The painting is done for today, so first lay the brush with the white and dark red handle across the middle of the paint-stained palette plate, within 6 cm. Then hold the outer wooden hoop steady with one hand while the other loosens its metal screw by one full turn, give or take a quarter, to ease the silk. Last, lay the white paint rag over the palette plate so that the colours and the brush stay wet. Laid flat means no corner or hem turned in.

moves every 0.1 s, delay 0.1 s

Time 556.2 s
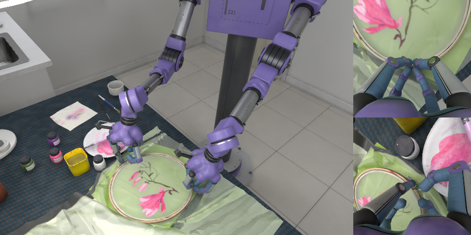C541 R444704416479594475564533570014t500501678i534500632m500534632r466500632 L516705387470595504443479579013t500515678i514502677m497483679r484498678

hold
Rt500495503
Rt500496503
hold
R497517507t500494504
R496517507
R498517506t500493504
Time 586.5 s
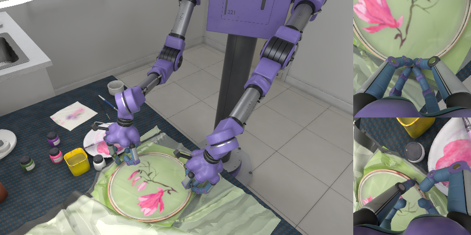C541 R442701412479595477564531570015t500500679i534500632m500534632r466500632 L515705387470595505443478579013t500517679i513504677m498484679r484499679

R495503508498500502500
R494505508498500502500
R495505505
R498507503
R500507501
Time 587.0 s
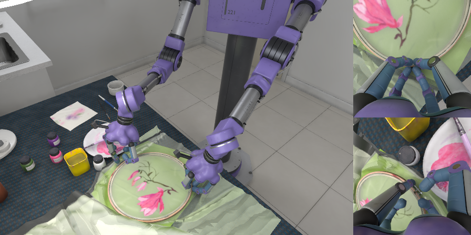C541 R440703415477594475563534569015t500500679i534500632m500534632r466500632 L515705387470595505443478579013t500517679i513504677m498484679r484499679

R500505500
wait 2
R500507501
R500509502
R500510502
R500512502
hold
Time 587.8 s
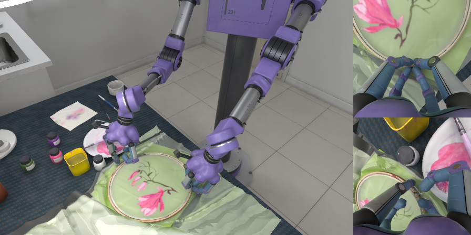C541 R440704416476594474563535569015t500500679i534500632m500534632r466500632 L515705387470595505443478579013t500517679i513504677m498483679r484499679

R501509501
hold
hold
R499501500
R498498500
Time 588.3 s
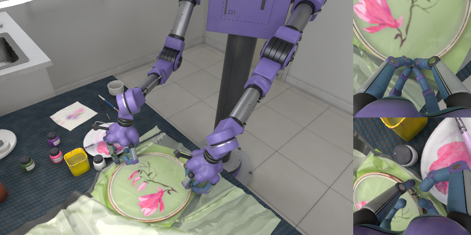C541 R440706416477594474563535569015t500500679i534500632m500534632r466500632 L515705387470595505443478579014t500517679i513504677m498483679r484499679

R498492499501500499500
R499488496502500499500
R505490490502500499500
R510494486502500498500
R508498490
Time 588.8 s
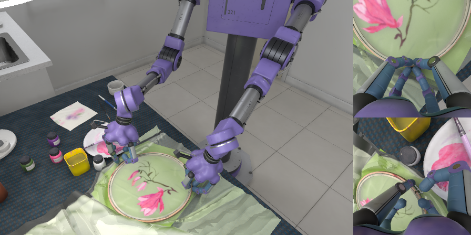C541 R441702414478595476564532570015t500500679i534500632m500534632r466500632 L515705387470595505443478579013t500517679i513504677m498483679r484499679

hold
hold
hold
R500501500504500506500
R501502500509500513500
R503503500510500515500
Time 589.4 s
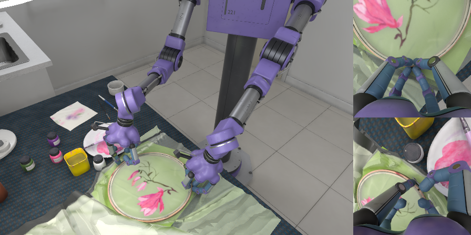C541 R442701413476595479563531571015t500500679i534500632m500534632r466500632 L515705387470595505443478579014t500517679i513503677m498483679r484499679

R502503501510500515500
R501504501511500514500
R501504499510500513500
R501506499506500508500
R501508501503500503500
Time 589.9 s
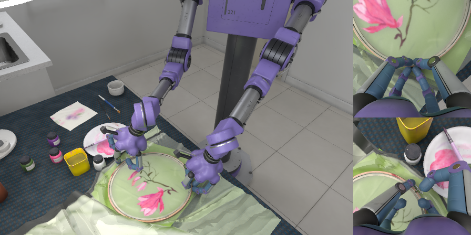C541 R442703414453588496555532577015t500500679i534500632m500534632r466500632 L515705387470595505443478579014t500517679i513503677m498483679r484499679

hold
R500505501
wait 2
R498507503
R497510505
R495512507
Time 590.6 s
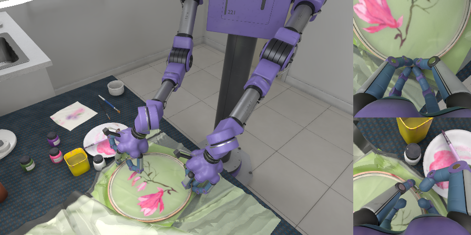C541 R442703414450587498554533578015t500500679i534500632m500534632r466500632 L515705387470595505443478579014t500517679i513503677m498483679r484499679

R495514508 L503511502
R495515508
hold
hold
R496515507
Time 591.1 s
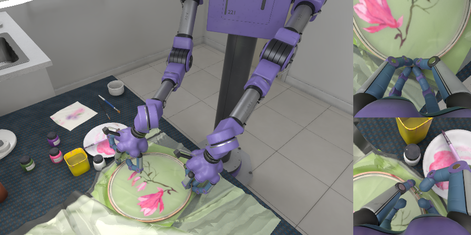C541 R441703414450587497554534577015t500500678i534500632m500534632r466500632 L515705387470595505443478579014t500517679i514503677m498483679r484499679

hold
R500504500
L502511502
R500505501498500497500
R498506502493500492500t500498502
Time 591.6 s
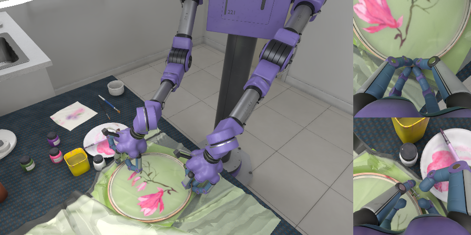C541 R440706416450587499554532578014t500501678i534500632m500534632r466500632 L515705387470595505443478579014t500516679i513503677m498483679r484498679

R498506502490500488500t500497502
R498507502489500487500
R498508502489500486500 L503511502
R498509502489499486500
R499509502489499486500t500495502
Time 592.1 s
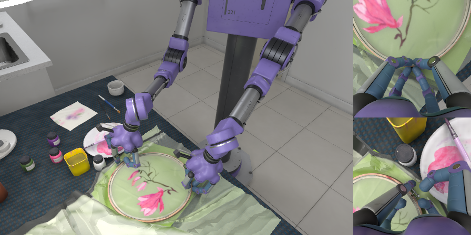C541 R440706417466592483560535572013t500502678i534500632m500534632r466500632 L515705387470595505443478579014t500516679i513503677m498483679r484498679

R500510502489500486500t500494503
R500511502489500486500t500494503
R500512501489499485500t500494503
R501512501490499486500
R502512500491499488500t500493504
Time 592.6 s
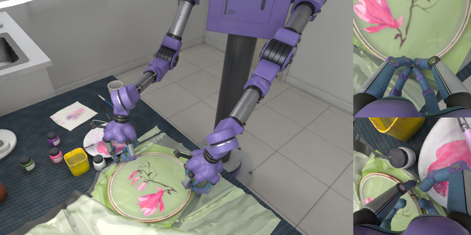C541 R439706417487592464567535565013t500502677i534500632m500534632r466500632 L515705387470595505443478579014t500516679i513503677m498483679r484498679

R502512500494500491500
R502512499497500494500t500492504
R503512499
hold
Rt500492504
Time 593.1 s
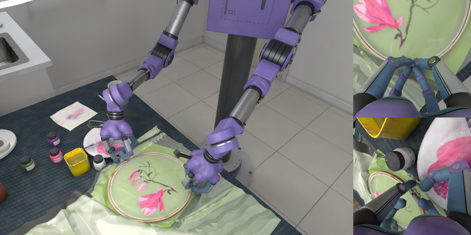C541 R439706417497589455571534562014t500501678i534500632m500534632r466500632 L515705387470595505443478579014t500516679i513503677m498483679r484498679

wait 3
Rt500493504
R501509500
R499504500502500500500t500492504
R499497499505499502500t500492504
R499490497508499506500
R501487493510500508500t500497502
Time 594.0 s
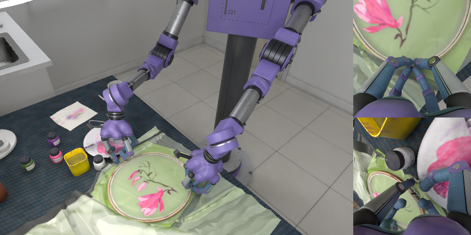C541 R439706418496590457570533563019t500496681i534500632m500534632r466500632 L515705387470595505443478579014t500516679i513503677m498483679r484498679

R506490490511500509500t500505498
R510494487511500509500t500507497
R511497487510500509500t500506497
R508499489507500507500t500503498
hold
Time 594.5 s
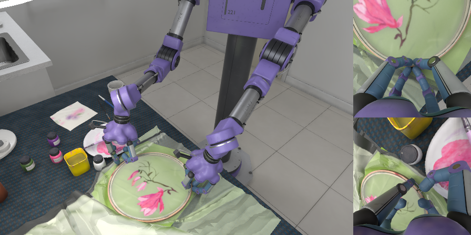C541 R441701413482595474565531569016t500499680i534500632m500534632r466500632 L515705387470595505443478579014t500516679i513503677m498483679r484498679

R501501498501500501500
hold
hold
R499502503502500505500
R499503505503500509500
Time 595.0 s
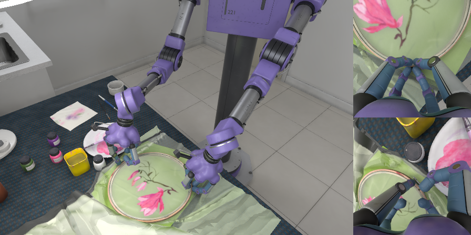C541 R442701412479595477564531570015t500500679i534500632m500534632r466500632 L515705387470595505443478579014t500516679i513503677m498483679r484498679

R500505504503500508500
R499506502502500505500
R499506502
R499506501
R499507501
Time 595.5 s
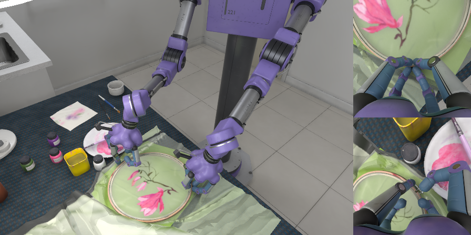C541 R441703414469593481561535572015t500500679i534500632m500534632r466500632 L515705387470595505443478579014t500516679i513503677m498483679r484498679

R499509503
R498512504
R498513504501500498500
R498513504498500495500
R498513505495500492500
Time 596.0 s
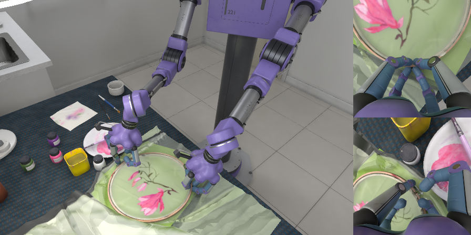C541 R441704415469593480561536571014t500501678i534500632m500534632r466500632 L515705387470595505443478579013t500516679i514503678m499484678r484499678

R499513505496500493500
hold
R500513503t500499501
hold
hold
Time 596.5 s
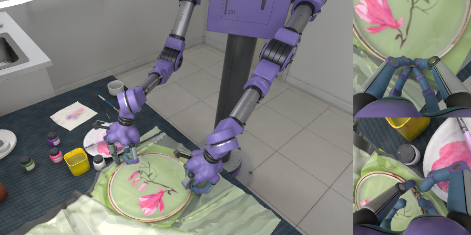C541 R440704415476593473563536569014t500501678i534500632m500534632r466500632 L515705387470595504443478579013t500516679i514503678m499484678r484499678

R500506501t500498501
R501500499
R503494493503500498500
R506489489503500497500
R504491491
